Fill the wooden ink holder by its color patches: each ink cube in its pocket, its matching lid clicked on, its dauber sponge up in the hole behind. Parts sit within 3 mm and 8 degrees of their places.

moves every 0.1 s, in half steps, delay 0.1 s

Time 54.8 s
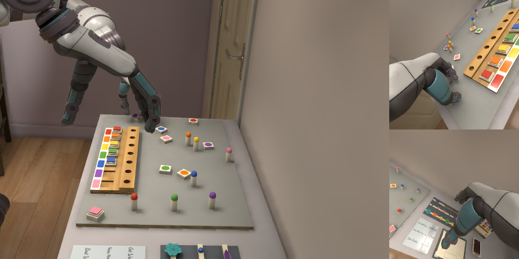C526 R465582424501600500600499506119t521486652i530630654m506630655e340572384 L457664612499600500408499540040t522472653i534412655m509412655e371591717

L504502540500484498500
L502502518
L501502504502498500500
hold
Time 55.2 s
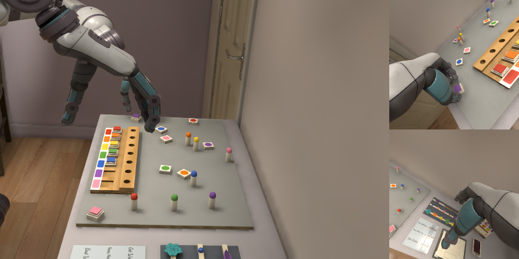C526 R465582424501600500600499506119t521486652i530630654m506630655e340572384 L458665619500600499405500530040t522472653i534412655m509412655e364592720

hold
L500516500
L500530502
L500532502
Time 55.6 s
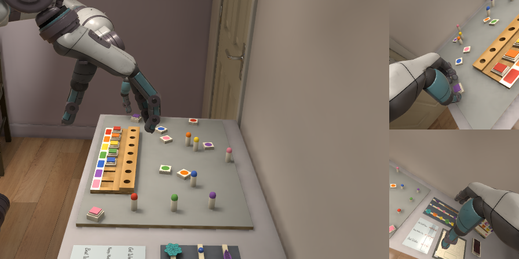C526 R465582424501600500600499506119t521486652i530630654m506630655e340572384 L458667619500600500405500530040t522472653i534412655m509412655e365592720

L500524500
hold
hold
L500500500
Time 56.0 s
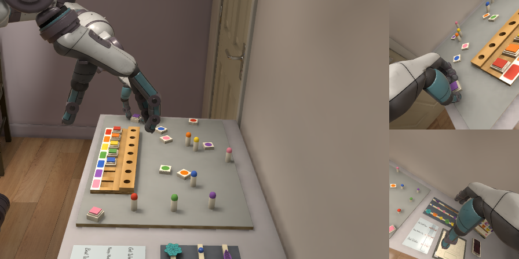C526 R465582424500600500600500506119t521486652i530630654m506630655e340572384 L458671619500600500405500530040t522472653i534412655m509412655e365594719

hold
Lt500498500i500503500m500503500
Lt500494500i500506500m500506500
Lt500491500i500509500m500509500
Li500506500m500506500
